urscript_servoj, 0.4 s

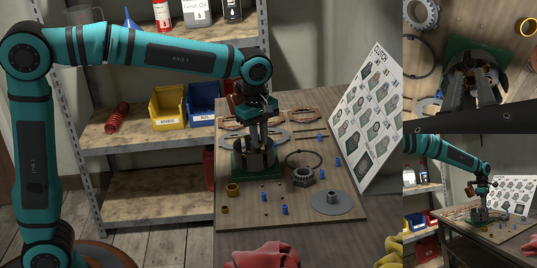R joints 3 7 103 0 71 -109, 710 -35 118, 0 0 -100, -96 -28 0, 18. Camera 402 -1146 793, 12 87 -48, 97 -20 -13
servoj([0.0539, 0.1203, 1.7905, -0.0022, 1.2319, -1.9074])
rq_move(213)

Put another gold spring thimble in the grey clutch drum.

servoj([0.0538, 0.1437, 1.8528, -0.0022, 1.1467, -1.9069])
rq_move(221)
